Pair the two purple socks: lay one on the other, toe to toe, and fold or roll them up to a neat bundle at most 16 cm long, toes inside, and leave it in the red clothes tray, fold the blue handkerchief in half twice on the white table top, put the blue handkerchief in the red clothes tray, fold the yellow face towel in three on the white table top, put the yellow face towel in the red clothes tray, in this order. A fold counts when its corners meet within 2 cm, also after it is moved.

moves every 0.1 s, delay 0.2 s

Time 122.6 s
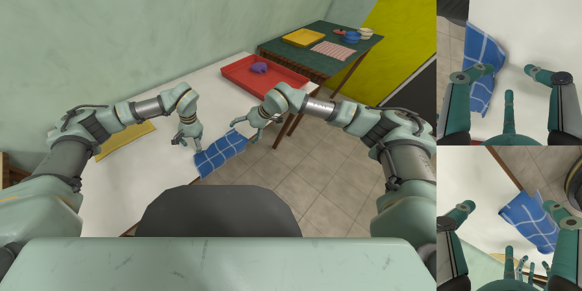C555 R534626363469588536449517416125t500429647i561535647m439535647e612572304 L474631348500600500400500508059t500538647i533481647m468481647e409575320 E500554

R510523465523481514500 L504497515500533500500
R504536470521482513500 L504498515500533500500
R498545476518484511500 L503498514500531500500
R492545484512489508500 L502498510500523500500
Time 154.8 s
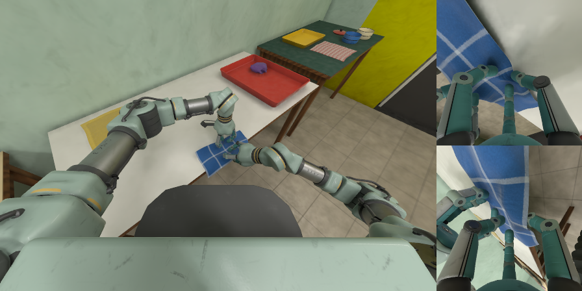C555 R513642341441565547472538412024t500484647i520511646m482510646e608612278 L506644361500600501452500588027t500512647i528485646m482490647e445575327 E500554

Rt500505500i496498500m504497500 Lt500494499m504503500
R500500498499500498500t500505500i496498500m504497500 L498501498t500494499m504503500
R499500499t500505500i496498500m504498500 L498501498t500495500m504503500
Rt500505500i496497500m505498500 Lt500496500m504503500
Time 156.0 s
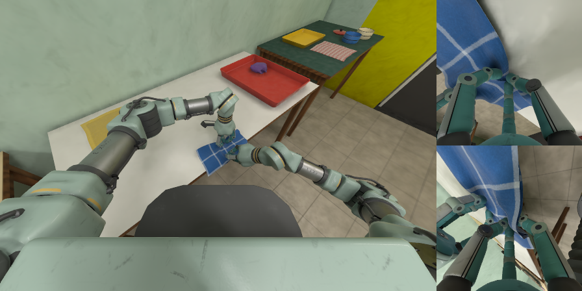C555 R513643340443568545473536411002t500495649i511506649m492505649e608611279 L507644361500600500452500588009t500502647i518490643m489492647e445575327 E500554

Rt500514493i484491491m514491490
Ri484490491
L498499498
Rt500513493
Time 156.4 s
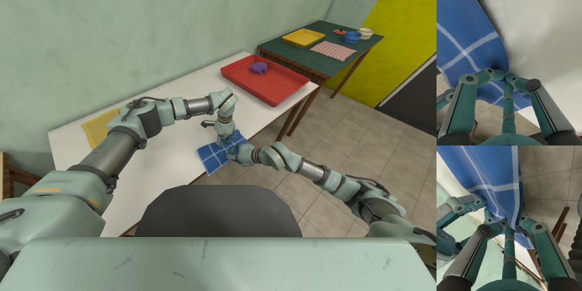C555 R513643340443568545473536411000t500496649i511507648m494505648e608611279 L507644361500600500452500588007t500502647i516491643m489492647e445575327 E500554

hold
hold
hold
hold
R500492499504495496500 L498492499502499497500
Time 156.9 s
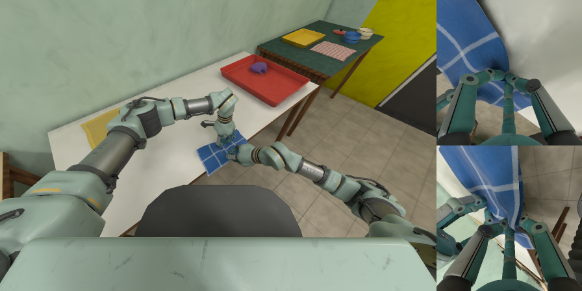C555 R513643340443568545473536411000t500496649i511507648m494505648e608611279 L506644360500600500452500588007t500502647i516491643m489492647e445575327 E500554

R500486499508490493500 L497485498504497495500
R501479499512486490500 L497477497506495492500
R501477499513484489500 L497474496507494491500
R502477499513484488500 L497473497507494490500
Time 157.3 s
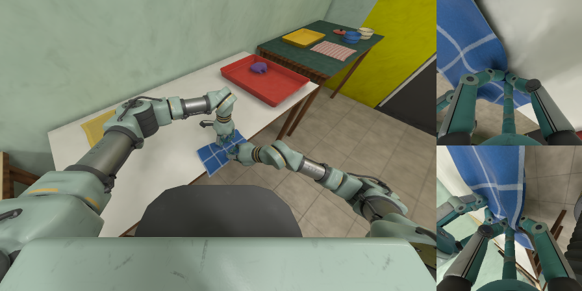C555 R513641340443569545480542411000t500496649i511507648m494505648e608610280 L506642360503600502450499587007t500502647i516491643m489492647e442575327 E500554

R502479499512485489500 L496476497506495491500
R501485499508489493500 L497483498504496494500
R500492499504494496500
hold
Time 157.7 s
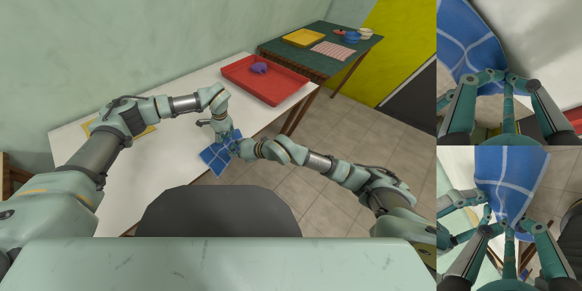C555 R515634340444569545503556417000t500496649i510507648m494505648e611601286 L505633360514598511444498583007t500502647i516491643m489492647e432574327 E500554

hold
hold
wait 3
R501504501497505503500e500501498 L501505501498499502500
R503509503493509507500e500506493 L502512504496497505500
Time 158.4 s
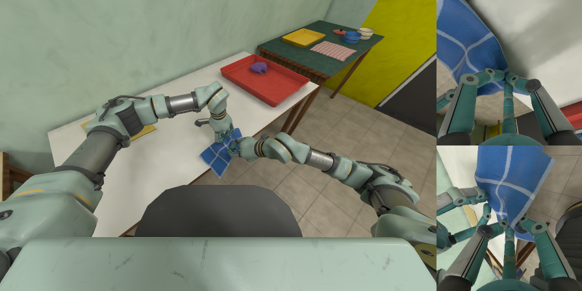C555 R515633340444570545505557418000t500496649i510507648m494505648e612601287 L505633360514598511444499583007t500502647i516491643m489492647e432574327 E500554

R506515506489514510500 L504519506494495507500
R507517507487516512500 L504522508493494508500
R507518507487517511500 L505522508493494508500
R506516506488515510500 L504520507493495508500
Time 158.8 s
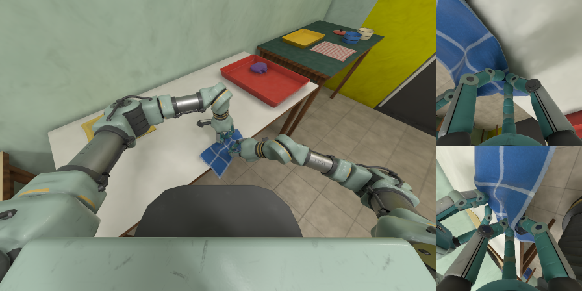C555 R516637341443569545493550414000t500496649i511507648m494505648e612602285 L506637361509599507441499581007t500502647i516491643m489492647e436574327 E500554

R503510503492511507500 L502513504
L500506501498498503500
hold
R499499499
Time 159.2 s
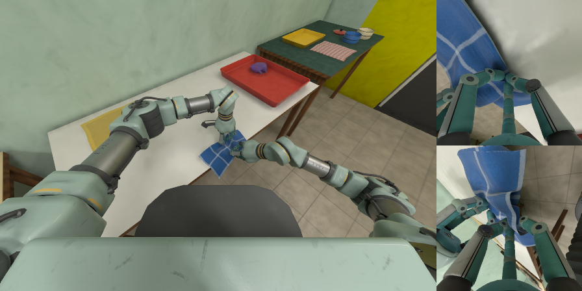C555 R518642343443568545474537411000t500496649i511507648m494505648e611607280 L507644363500600500437500578007t500502647i516491643m489492647e446575327 E500554

hold
hold
Lt500503500i498502500m502503500
hold
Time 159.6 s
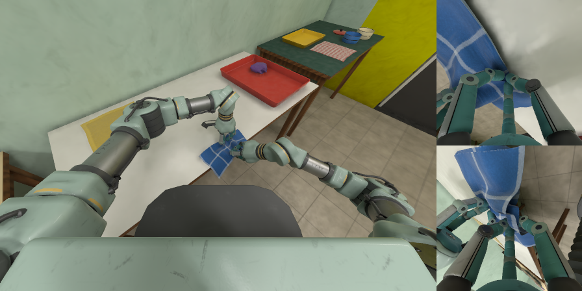C555 R518642344443568546473537411000t500496649i511507648m494505648e611608279 L507644363500600500436500577007t500502647i516491643m489492647e447575327 E500554

Lt500503500i497502500
Lt500503500m503502500
Lt500503500i497501501
Li497501500m503502499
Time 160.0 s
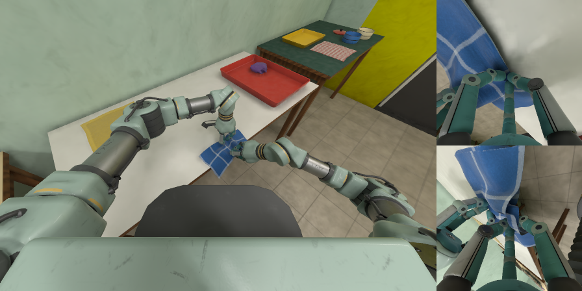C555 R518642344443568546473537411000t500496649i511507648m494505648e611608279 L507644363500600500436500577007t500505647i514493643m488494647e447575327 E500554

Lt500503500m504502499
Lt500503500i497501500
Li497502500
Lt500503499
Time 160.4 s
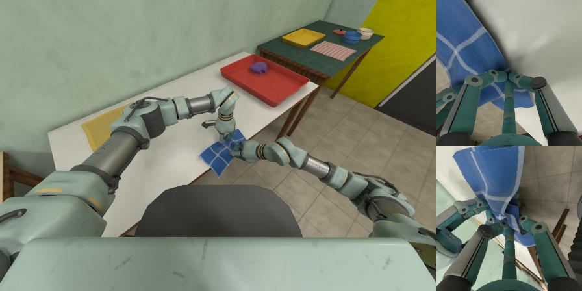C555 R518642344443568546473537411000t500496649i511507648m494505648e611608279 L507644363500600500436500577006t500510647i511494643m491495648e447575327 E500554

Lt500503499
Lt500503499i497501500
Lt500503499i497501500
Lt500503499
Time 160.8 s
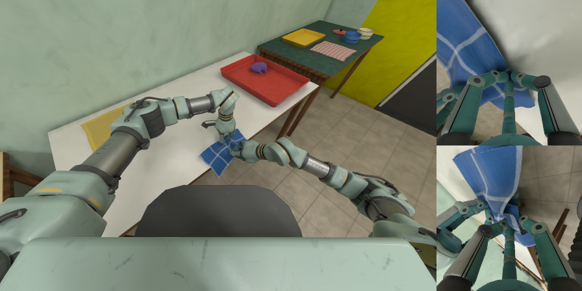C555 R518642344443568546473537411000t500496649i511507648m494505648e611608279 L507644363500600500436500577005t500513646i509495643m492496647e447575327 E500554

Lt500504499i497502500
hold
Lt500504499
Lt500505500i498501500
